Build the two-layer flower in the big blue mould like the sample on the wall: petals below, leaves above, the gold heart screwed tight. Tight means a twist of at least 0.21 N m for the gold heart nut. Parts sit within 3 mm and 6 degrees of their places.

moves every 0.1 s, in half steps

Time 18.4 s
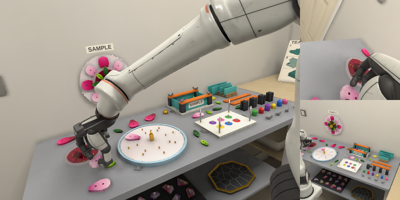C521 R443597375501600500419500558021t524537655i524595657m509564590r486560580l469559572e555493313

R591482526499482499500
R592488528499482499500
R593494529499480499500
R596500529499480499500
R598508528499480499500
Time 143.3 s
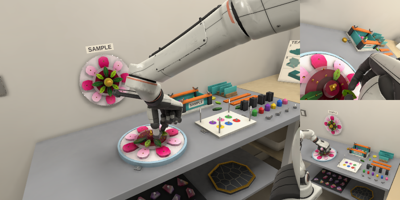C521 R498594404501600499545500589004t524548655i526583657m509564589r486561580l469559572e561493310

hold
hold
R501500499500498500500
R501506499500496500500
R501510499500494500500
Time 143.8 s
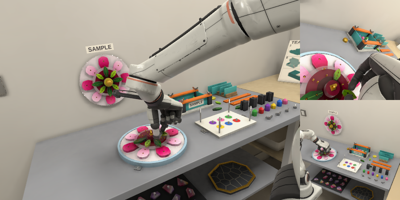C521 R498595404501600499544500590004t524548655i526583657m509564589r486561580l469559572e561493310

R501512499
R501512499
R503512500
R503508500
hold
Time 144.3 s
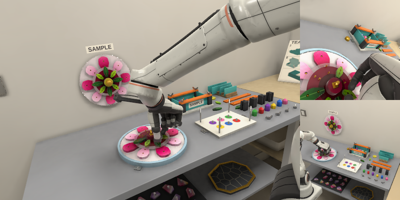C521 R498598404501600499542500591004t524548655i526583657m509564589r486561580l469559572e560493310

hold
hold
Rt500503499i500497499
R500498500t500499500i500499500
R500496500i500501500
R501494501t500498500i500502500
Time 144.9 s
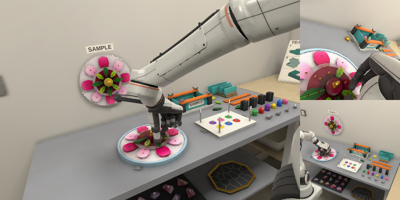C521 R498598404501600499542500591005t524547655i526583657m509564589r486561580l469559572e560493310

R509490510t500497500i500504500m500500501r500500501l500500501
R517484525499504499500t500498500i499504500m500499507r500498506l500500504
R533480549499510496500m500497510r500498505l500499505
R542482565496514493500i500501499m500498511r500498509l501497507
R532490544497510494500t500501500m500500503l501498504
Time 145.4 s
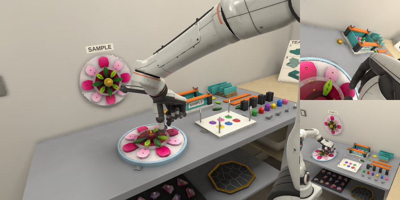C521 R505594415504600496549501587008t524545655i525588657m509561600r486558588l469557579e557493314

R512496516m500500503r500499507
Rm500500503r500500503l501498504
Rr500500503
Rm499500503r500500502
Rm499500503l500500502
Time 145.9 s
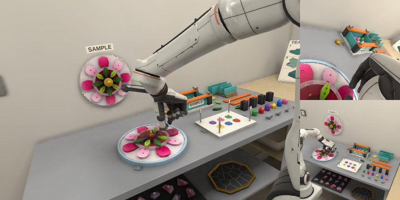C521 R506594416505600497549500587007t524546655i525587656m509561604r486558594l470555584e556493315

R516498521499506499500t500505500i500495500
R545494559495516494500
R569494586492522491500i500495500
R577496592493524490500t500503500i500495500m500501500
R581498588493524490500t500503500
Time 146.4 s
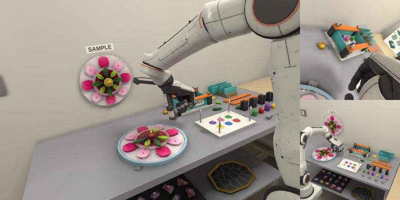C521 R520593434510599490563501578000t524551655i526582657m509561605r486558594l469555585e550495326

R585502583492524488500t500499499i500499499
R589504581492526488500t500502498i501497498m500500499r500500498l501501499
R589504576493524490500t500501500i501499500m499500501r500499500l501500500
R592506570493524490500t500501500i501498500m499500500l501500500
R597508566492524491500t501502499i501497499m500500498r500500498l500500498
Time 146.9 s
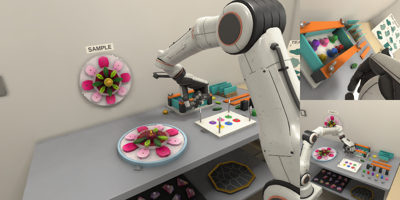C521 R544595455515596478580502560000t524553654i527580657m508561605r486557594l470555585e546503348

R600510564492524491500t501505498i501494497m500500495r500500496l501500496
R603510561492524491500t500500501i499500500m500500501r500500501l500500501
R599514554491522492500m500500503l500500502
R592518546492520494500r500500503
R576520534495514494500i500501501
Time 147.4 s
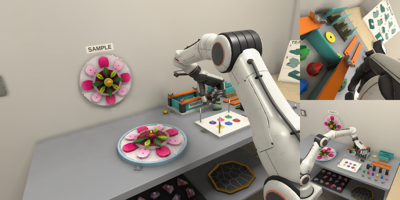C521 R571599470514593466591502542000t525554655i526579656m508561605r486557594l470555584e550518371

R551518521496508496500m500501501
R526512509
R508504503
R501500499
R499498499501500499500
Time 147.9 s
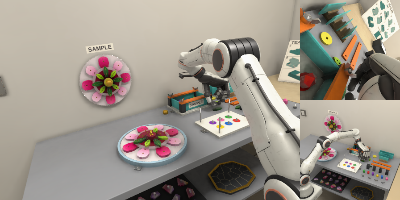C521 R576601472515592464592501540000t525553655i527580657m508562606r486557594l470555584e552523376

hold
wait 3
R500498497
R499498496
hold
hold
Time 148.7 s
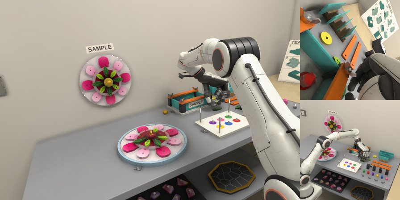C521 R576601472515592464592501540000t525553655i527580657m508562606r486557594l470555584e552522376

hold
R501478499
R501458499
R500442497
R500438497
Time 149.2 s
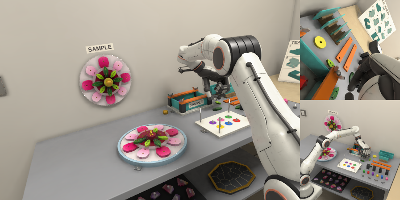C521 R576592472515592464592500540000t525553655i527580657m508562606r486557594l470555584e552521375

R500440497
R500452497
R500474497
hold
R500500500
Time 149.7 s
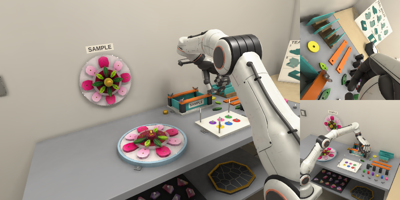C521 R576584472515592464592501540000t525553655i527580657m508562606r486557594l470555584e552521374

hold
R500498497
R500496497
R500486497
R500484497
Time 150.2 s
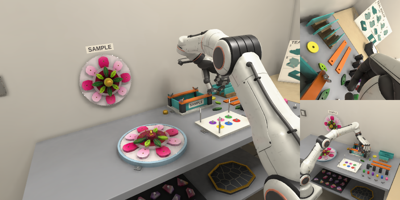C521 R576582472515592464592501540000t525553655i527580657m508562606r486557594l470555584e552521375

R501516499
R501556499500498500500
R500576497
R500572497
R501554499503500500500
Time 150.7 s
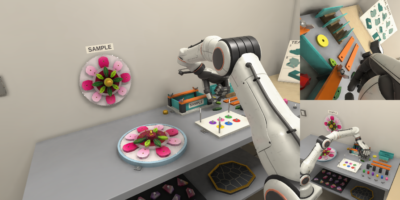C521 R576598472515592464592501540000t525553655i527580657m508562606r486557594l470555584e552522375

R501534499
R500514497
hold
hold
hold
R501510499
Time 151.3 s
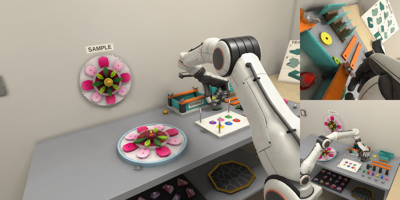C521 R576601472515592465591500540000t525553655i527580657m508562606r486557594l470555584e552522375

R501522499
R499524499
R501516499
R508508500
R517504501i499501501
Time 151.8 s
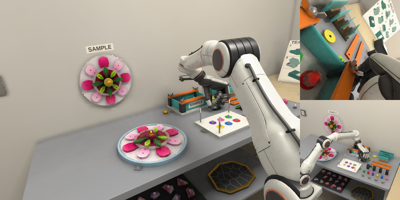C521 R577605472515593465592500540000t524553655i527578656m509562606r486557594l470555584e552523376

R528504502
R538504504
R541504504
R541504504t500501500i499503502
R534504502
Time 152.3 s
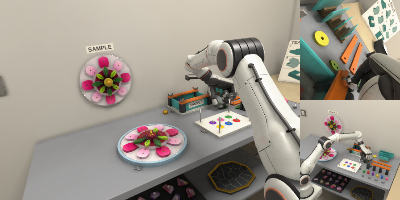C521 R586605474515593465592501540000t524554655i526578656m509562606r486557594l470555584e556523377

R524502500
R513496496i498503502
R504486496i499503502
R500472497
R500462500t500499500i501500500m499500500
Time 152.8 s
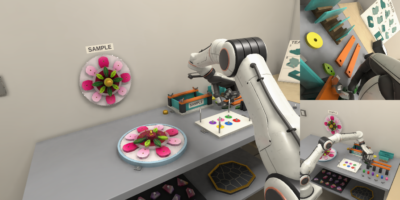C521 R589603474515592465592501540000t524554655i526581658m509562606r486557594l470555584e557523377

R500474500i501499499
hold
R500500497i501499499
hold
R500496497500498500500t500497500i500503500
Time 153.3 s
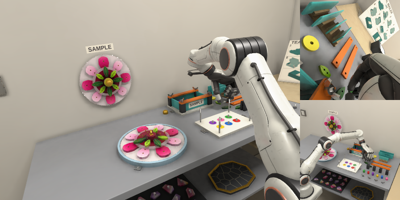C521 R589600474515592465592500540000t524554655i527580657m508562606r486557594l470555584e557522376

R504484502501494501500t500491500i499509500
R510474505504486502500t500491500i499509500
R518472511508472503500
R522480513511460506500i499502500m501500500
R521486511514452509500
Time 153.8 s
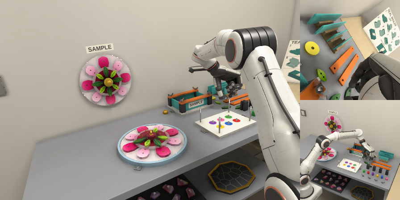C521 R592595477519594472581501558010t524544655i526589656m508562606r486557594l470555584e559515369

R516490509513446512500
R512494505513444512500i499500500
R507500502513446515500
R500502497512448516500
R497504494509450516500
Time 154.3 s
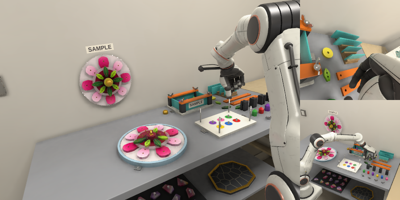C521 R595595480516598490542502591010t524544655i525589656m509562606r486557594l470555584e565504354

R495504491508454515500
R491506490506458513500
R489508488505460514500
R485512486502462514500
R482514486502462514500
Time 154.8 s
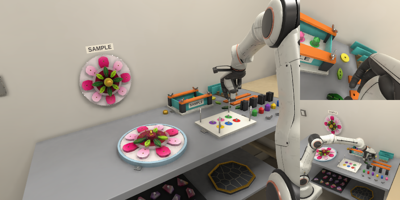C521 R591598478507600498502502600010t524544655i525589656m509562606r486557594l470555584e570502349

R482518486501468513500
R484522488501476510500
R488518492501486507500
R496508496
R500500497
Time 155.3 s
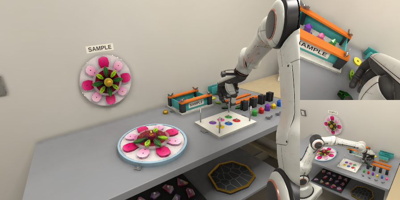C521 R587602476500600499483501599010t524544655i525589656m509562606r486557594l470555584e572503350

hold
hold
R500506497500498500500
R499518496500496500500
R499522496500496500500
R500516497
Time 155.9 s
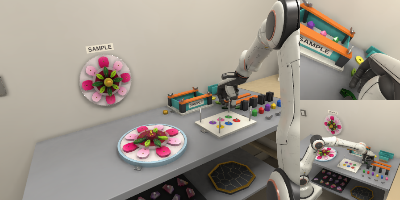C521 R587606476500600499481501598010t524544655i525589656m509562606r486557594l470555584e573504351

R500508497
R499502499
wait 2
Rt500501500
Rt500505500i500495500
hold
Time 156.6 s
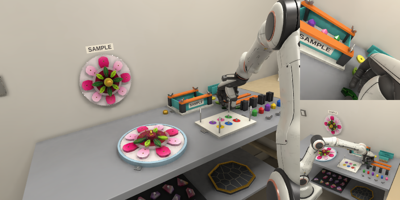C521 R587607476500600499481501598009t524545655i525589657m509562606r486557594l470555584e573504352

Rt500504500i500495500
Rt500499500i500499500
Rt500500499i500498499m500500499r500500499
Rt501502498i501495497m500500496r500501496l501501497
Rt501505498i501493497m500499495r500500496l501501496
Rt501506498m500500495r500500496
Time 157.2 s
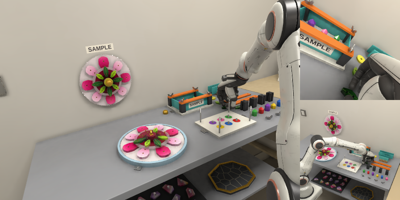C521 R587607476500600499481501598005t525547654i525585656m509562602r486557591l470556582e573504352

Rm500500495r500500496l501501496
R500496497m500500496r500500496
Rm500500496r500500496l500501497
Rm500500496r499501496l500501497
hold
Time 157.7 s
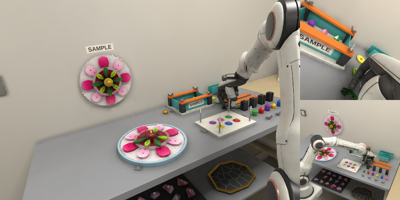C521 R587607476500600499481501598005t525547655i525585657m509562595r486557585l470558577e573504352

Rm500500496r500501496l500501497
hold
R499488499m500501497r500501497l500501497
R499472499
R494444500m500502498r499502498
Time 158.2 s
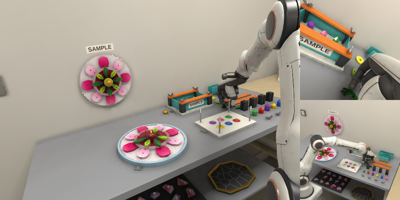C521 R587604476500600499481501598006t525547655i525585657m509563591r486558581l469559573e572503351

R489418502
R475400509
R463394512500498500500r500502499
R444398515500496500500
R431408516499494501500
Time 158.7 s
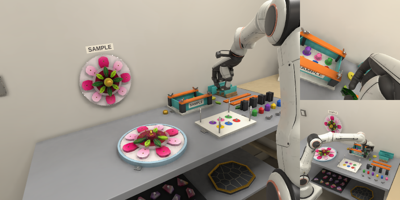C521 R579579479500600500479500598006t525547655i525585657m509564589r486561579l469559572e569501347

R414424512499494501500
R402436504500494500500
R394452490500492500500
R391466477500492500500
R394480463500492500500
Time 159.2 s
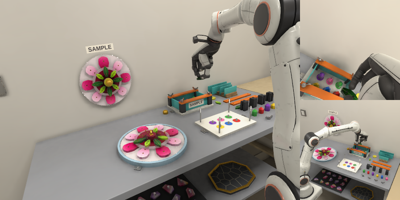C521 R552563478501600499473501596006t525547655i525585657m509564589r486561579l469559572e562500344

R395492449501492501500
R402502435500492503500
R409512426499494501500
R417518419499494501500
R423522414500494503500
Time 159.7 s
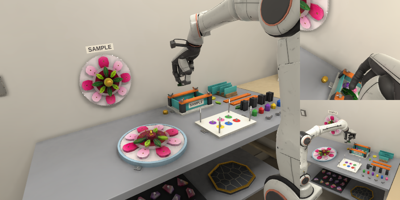C521 R526565460501600499467501594006t525547655i525585657m509564589r486561579l469559572e558495328

R431526411499494501500
R436532407499494501500
R440536406499494501500
R444540405499494501500
R449546406499494501500
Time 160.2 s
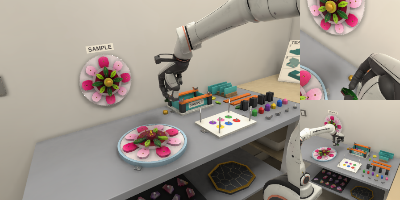C521 R508574435501600500462500593006t525547655i525585657m509564589r486561579l469559572e561493310

R453554408
R461560417497496500500
R467566427
R477560451
R490546474
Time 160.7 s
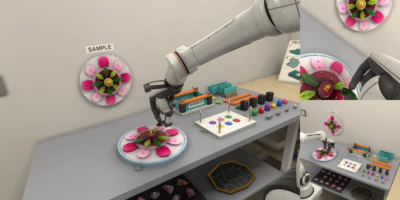C521 R498591414501600500460501592006t525547655i525585657m509564589r486561579l469559572e566493301

R498526491
R500510497
hold
hold
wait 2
R501500501
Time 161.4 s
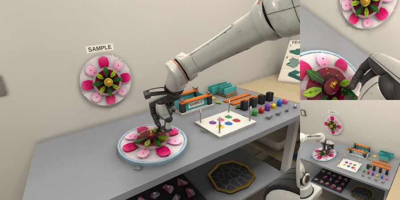C521 R498594412501600499460501592006t525547655i525585657m509564589r486561579l469559572e566493302

R503500503
hold
hold
R501500499500498500500
R501504499500492500500t500507497i501495498
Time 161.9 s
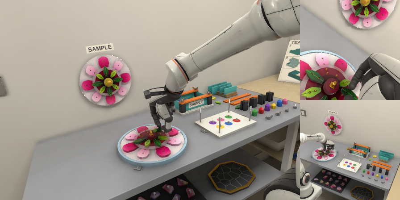C521 R498595413501600499459501591006t525547655i525585657m509564589r486561579l469559572e565493302

R500508500500486500500
R500508500
R500504500
R500506500
R500510500
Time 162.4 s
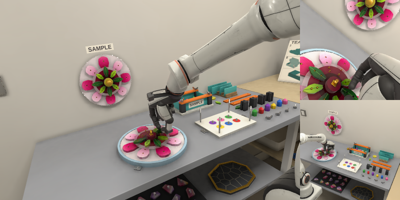C521 R498597413501600499454501589006t524547655i525585657m509564589r486561579l469559572e565493303

R501512499
R501508499
hold
hold
hold
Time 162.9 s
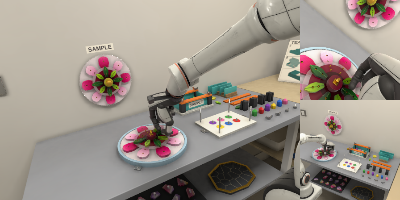C521 R498599413501600499454501589006t524547655i525585657m509564589r486561579l469559572e564493303

Rt500503499i500497499
Rt500499500i500499500
R501496499i500501500
R503494500t500498500i500502500
R508484503t500498500i500504500m500500501r500500501l500500501
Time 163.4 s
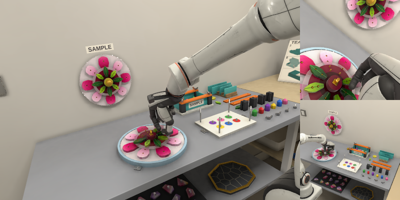C521 R498598413501600499454501589008t524546655i525587657m509564589r486561579l469559572e564493303

R514474506501502499500i500503500m500498506r500499502l500499502
R510478505i500501499m500497510r500497509l501497507
Rm500498511r500498506l501498505
R501500501m500500509l501498508
Rm500501506r500497505l501499506
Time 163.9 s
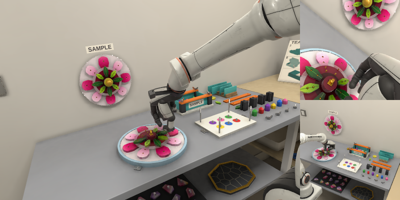C521 R500595414502600500455501589009t524545655i525588656m509561603r486558587l469556581e565493302

R505496503t500503500i500497500m500501504r500499507l501499506
R533474516501508499500t500505500i500495500
R565454533503518495500
R584448546503524492500t500504500i500495500
R593454553503528489500i500495500
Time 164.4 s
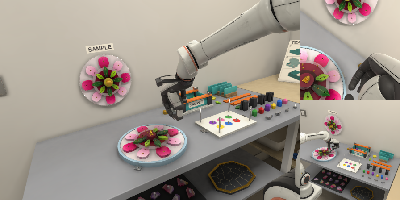C521 R514585422505600501467500595001t524550655i525583657m509562605r486557593l470556585e565493299

R600462555502530487500t500502500
R603468558502530485500t500503500i500498500
R604472560502530485500t500500499i500498499l500500499
R603476558502532485500t501503498i501496498m500500497r500500498l500500497
R606482558502532485500t500499500i500499500m499500500r500500501l500500499
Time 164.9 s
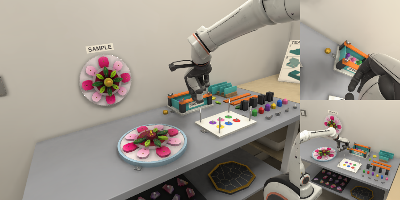C521 R542578438516599499496501600000t525553653i526578656m509562604r486557592l470556583e562493305

R606486561501532483500t500502500i500498500m499500500r499500500
R606490561501532483500t500504499i500497499m500500497r500501497l501501498
R606496561499532484500t500501500i500501500m500500501r500500501l500500501
R608502561498532483500t500500501
R607508563498532483500
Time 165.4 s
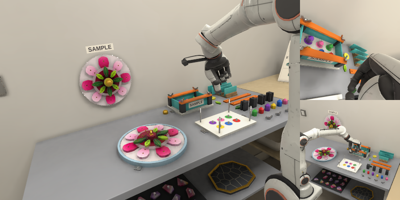C521 R571576455527596491526502597000t524554654i526579656m509562605r486557594l469556584e559494323

R606516561498532486500
R603526558498530486500l501500500
R599542556497528484500
R591558553496526487500
R573574542498518491500
